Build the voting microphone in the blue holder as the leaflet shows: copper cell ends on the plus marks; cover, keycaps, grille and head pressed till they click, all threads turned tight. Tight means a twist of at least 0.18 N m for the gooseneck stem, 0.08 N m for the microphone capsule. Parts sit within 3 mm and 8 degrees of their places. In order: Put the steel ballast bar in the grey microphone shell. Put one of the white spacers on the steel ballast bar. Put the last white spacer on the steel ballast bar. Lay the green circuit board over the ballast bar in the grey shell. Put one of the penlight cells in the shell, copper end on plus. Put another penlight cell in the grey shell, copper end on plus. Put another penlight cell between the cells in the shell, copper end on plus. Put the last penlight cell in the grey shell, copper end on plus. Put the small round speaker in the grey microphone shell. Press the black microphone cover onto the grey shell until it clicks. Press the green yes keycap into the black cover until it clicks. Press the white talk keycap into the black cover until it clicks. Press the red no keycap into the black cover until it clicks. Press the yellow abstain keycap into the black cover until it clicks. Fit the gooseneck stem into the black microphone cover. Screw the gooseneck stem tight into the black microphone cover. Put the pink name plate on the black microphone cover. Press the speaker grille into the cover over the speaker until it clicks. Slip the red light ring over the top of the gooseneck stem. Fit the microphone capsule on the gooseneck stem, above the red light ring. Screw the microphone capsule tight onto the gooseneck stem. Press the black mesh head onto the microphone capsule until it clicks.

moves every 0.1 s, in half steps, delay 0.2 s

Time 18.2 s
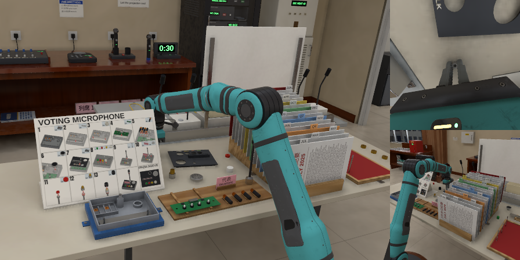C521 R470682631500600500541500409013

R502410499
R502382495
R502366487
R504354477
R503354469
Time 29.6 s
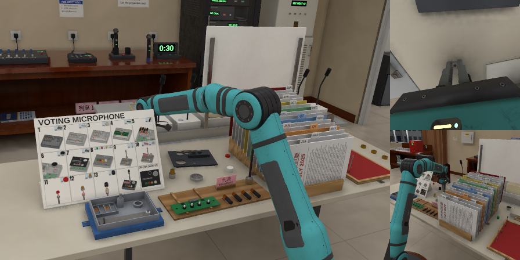C521 R463682623500600500540500409014

R502482499500500500495
R501462497
R501436497
R500412496
R498386492
R492368486
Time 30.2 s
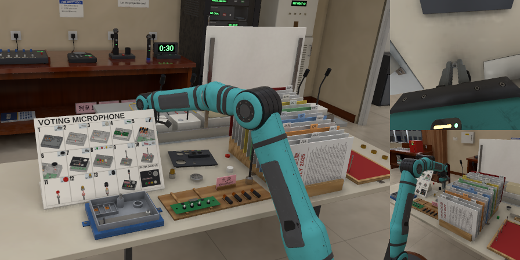C521 R463677623500600500540500409013

R487358477
R480358468
R473362455
R466366446
R459376434
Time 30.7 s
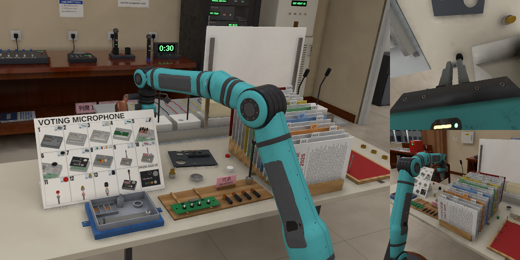C521 R460648619500600500540500409013

R449386421
R444400407
R441412398
R440426387
R442438379
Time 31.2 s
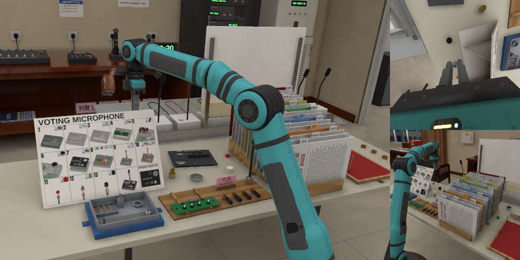C521 R452623606500600500540500409013

R448452371
R454466366
R462476361
R471486356
R484494356
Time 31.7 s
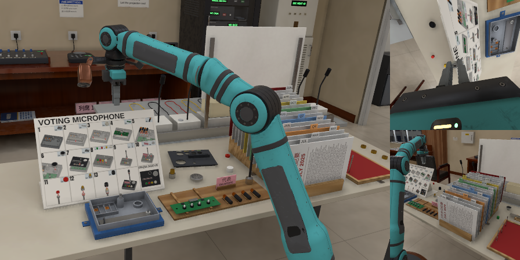C521 R437608576500600500540500409013

R495504354
R507516355
R517528356
R524542361
R528554368
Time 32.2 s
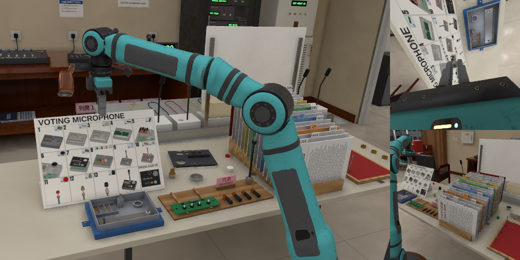C521 R433608544500600501540500409013

R531570378
R531586390
R529600404
R527614417
R522624433
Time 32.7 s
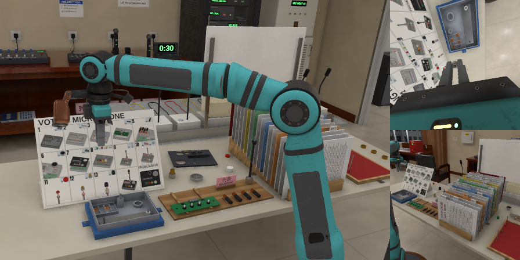C521 R439622514500600501540500408013

R519630448
R514628463
R512622475
R507606484
R505586493
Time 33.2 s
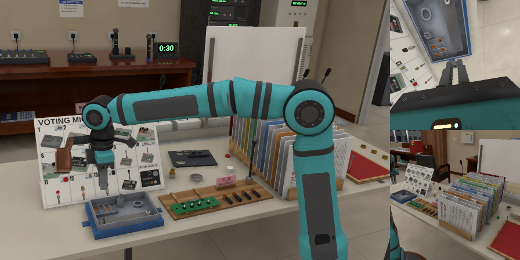C521 R443651500500600500540500409013

R503558496
R502538499
R502518499
hold
hold
